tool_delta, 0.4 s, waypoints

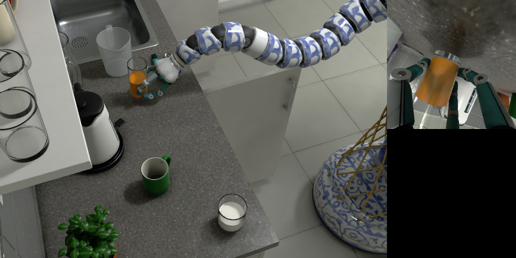R -182 1087 1034, -76 59 -27, 33 -1 -94, 49, tips 0 -53 149, 13 13 150, -18 17 148. Camera 1143, -1 78 62, 100 1 0

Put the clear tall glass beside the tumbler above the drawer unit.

R489500491500500499484t500530495i493481493m505482495
